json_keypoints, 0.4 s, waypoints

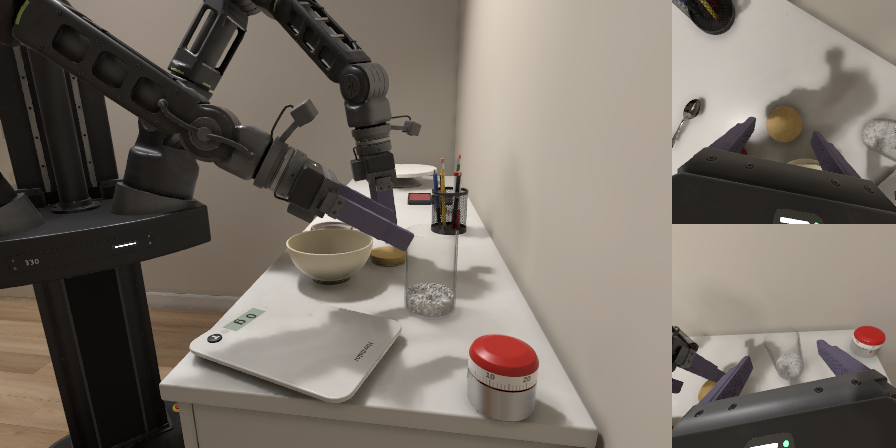R 568 349 129, 43 75 -51, 87 -50 0, 109. L 406 479 67, 7 12 -99, 87 -50 0, 94. Camera 975 -8 282, -81 53 -27, 56 83 -4
{"right": {"points": [516.4, 259.6, 190.0, 512.2, 381.4, 129.0, 624.2, 316.9, 129.4]}, "left": {"points": [397.5, 464.1, 185.4, 455.2, 450.2, 66.6, 356.7, 507.2, 66.6]}}

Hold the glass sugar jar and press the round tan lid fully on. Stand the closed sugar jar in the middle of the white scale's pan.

{"right": {"points": [546.7, 313.0, 117.7, 549.5, 430.9, 57.0, 647.5, 374.6, 57.4]}, "left": {"points": [400.7, 465.2, 142.6, 458.4, 451.3, 23.8, 359.9, 508.4, 23.8]}}
